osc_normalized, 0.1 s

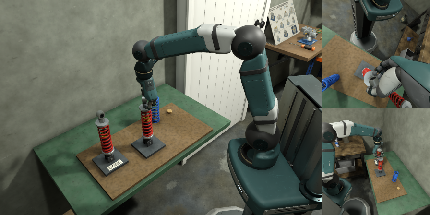R 449 -270 299, 23 -56 -79, -29 74 -61, 35, tips 15 22 125, 22 71 125, 4 71 125. Base. Camera 477 624 928, -8 -79 -60, -99 12 -2

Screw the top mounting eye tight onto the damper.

[0.000, 0.000, 0.000, 0.000, 0.000, 0.000, 0.28, 0.000, 0.000, 0.000, 0.000, 0.000, 0.000, 0.000, 0.000, 0.000, 0.000, 0.000, 0.000]
